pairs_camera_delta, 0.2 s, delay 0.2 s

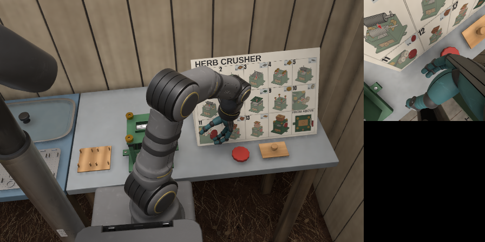R 90 48 1104, -71 56 43, 69 39 62, 57, tips 13 4 105, 18 74 106, 4 74 106. Base. Camera 956, -5 -66 -75

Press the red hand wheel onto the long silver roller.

position x=+87 y=+14 z=-4 rotation rx=+8.0 ry=+26.9 rz=-29.6 grip=+24 thumb thumb_x=-1 thumb_y=-12 thumb_z=+0 index index_x=+0 index_y=+14 index_z=-1 middle middle_x=-1 middle_y=+13 middle_z=+0 | base forward=+0 left=+0 turn_left=+0.0
